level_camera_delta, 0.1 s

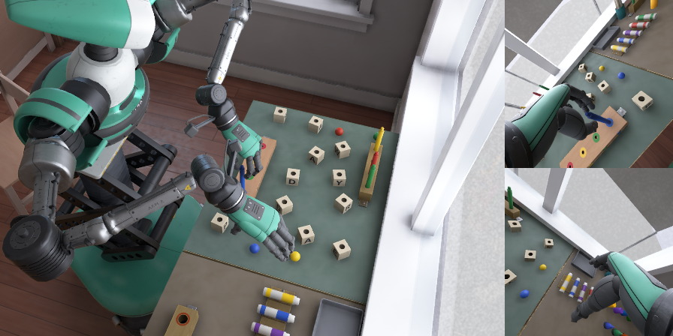R 27 921 558, 0 100 -1, 95 0 -31, 96, tips 15 -12 123, 21 106 124, 4 106 125, -13 107 122, -28 104 102. L -16 1031 831, 0 100 0, -81 0 58, 23, tips 14 -28 124, 24 -66 126, 6 -66 125, -10 -40 66, -21 -39 60. Base. Camera 1157, 1 78 63, 100 -1 0

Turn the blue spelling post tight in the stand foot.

R500500500500500500500 L501500500500444500498t501498500i500503500m500502500r500500500l500500500 B500500500
